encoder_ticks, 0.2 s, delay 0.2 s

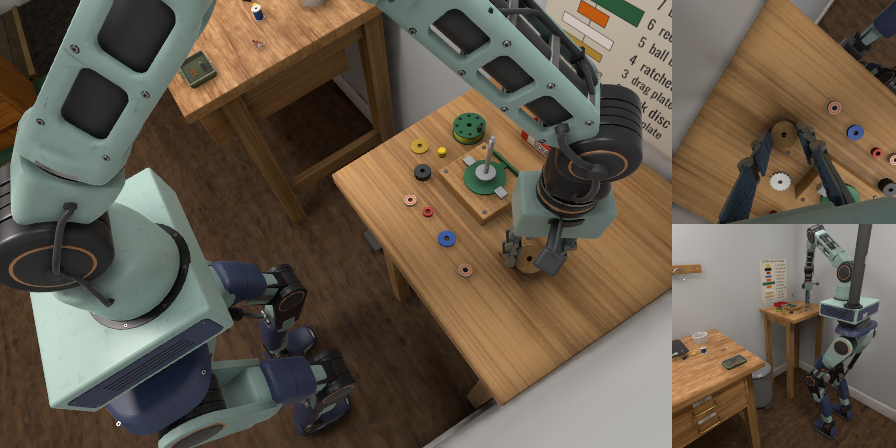R joints 7 50 -26 93 28 45 82, 518 -230 857, 0 0 -100, -79 61 0, 43. Torso joints 380. Base. Camera 246 -355 1479, 8 48 -87, 85 -49 -19
2127,2611,1751,3102,2370,2556,2983,43,380,0,0,2048

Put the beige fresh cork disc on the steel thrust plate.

2116,2607,1748,3096,2367,2566,2995,40,380,0,0,2048
